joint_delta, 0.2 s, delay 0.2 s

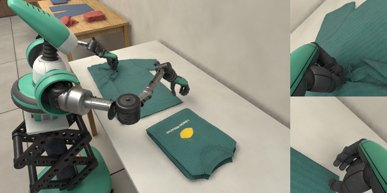R joints 101 50 -85 89 62 -64 46, 671 -225 53, 0 0 -100, 100 -1 0, 25, tips 15 27 125, 21 67 126, 4 67 126, -13 68 121, -27 70 109. L joints 100 87 -93 137 48 -60 62, 481 266 30, 9 0 -100, -100 0 -9, 0, tips 14 -40 125, 21 -51 126, 4 -51 126, -13 -47 122, -28 -49 109. Torso joints 147. Base. Camera 61 -1044 793, 35 72 -60, 88 -47 -4

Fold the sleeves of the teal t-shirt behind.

R500500500500500500500501t500500500i500500500m500500500r500500500l500500500 L529490537489584454457500t505463480i498522490m501510494r500500500l500500500 B500500500
